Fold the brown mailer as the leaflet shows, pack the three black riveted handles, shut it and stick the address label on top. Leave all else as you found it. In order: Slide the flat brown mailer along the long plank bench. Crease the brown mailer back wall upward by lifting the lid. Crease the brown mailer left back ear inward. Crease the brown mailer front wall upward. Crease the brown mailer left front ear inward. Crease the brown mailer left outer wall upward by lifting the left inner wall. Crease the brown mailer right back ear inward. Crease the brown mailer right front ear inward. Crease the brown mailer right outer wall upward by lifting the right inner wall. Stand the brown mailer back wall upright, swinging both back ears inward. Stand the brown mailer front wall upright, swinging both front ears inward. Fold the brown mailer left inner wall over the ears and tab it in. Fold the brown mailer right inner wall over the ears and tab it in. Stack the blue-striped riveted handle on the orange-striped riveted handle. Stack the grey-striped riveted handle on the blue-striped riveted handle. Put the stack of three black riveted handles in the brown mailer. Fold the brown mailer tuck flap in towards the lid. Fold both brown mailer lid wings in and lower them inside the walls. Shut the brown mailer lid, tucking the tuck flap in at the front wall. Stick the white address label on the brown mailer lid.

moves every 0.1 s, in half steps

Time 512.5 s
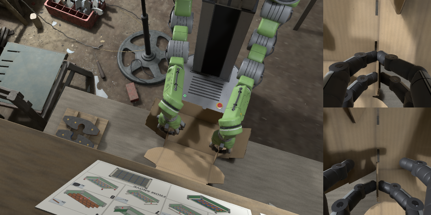C567 R506830361498600495594500466065t518460647i518541647m482507643r482493643e517789438 L560831340499600495594500465000t519505646i518495646m482496646r482509645e592788411

Lt499476485i500536475m500534475r500467478
Lt500481489i500530481m500529481r500472484
R503500508 L503498508i500530480
R506500515502500500500 L504500514500500500500
R510504523 L505502521502500500500
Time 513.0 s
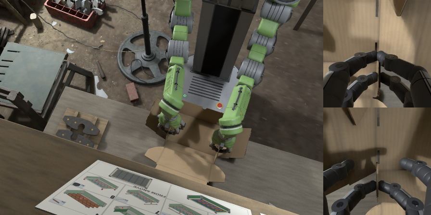C567 R506830362498600495594500466065t518460647i518541647m482507643r482493643e517789439 L561832341499600495594500465000t519505646i518495646m482496646r482509646e593789412

R510508527504500499500e504516512 L506506527504500499500t500484491i500526484m500524485r500477487e501500504
R510512529504500497500e500510502 L508510529504500497500t500486492i500524486m500522487r500479489e504510512
R512518526504500497500e502514516 L508514527504500497500t500482490i500528483m500526483r500475486
R510520525504500497500e504514516 L506516525t499479488i500531479m500530480r500471482
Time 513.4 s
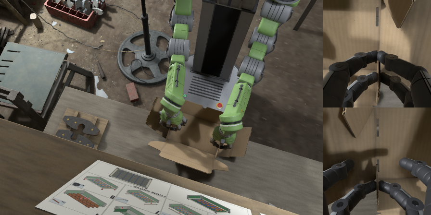C567 R508832367499600497594500466065t518460647i518541647m482507643r482493643e518792443 L562833346500600497594499465000t519505646i518495646m482497646r482509646e594791415

R510522523504500499500e504514512 L506518523504500499500t499476485i500535475m500533476r500467478
R507522517504500499500e503514508 L505516517506500499500t500474483i500538471m500536472r500464475
R506520513 L502514514t500474482i500539470m500537471r500463474
R503516508 L501510508t500480487i500531478m500530479r500470481
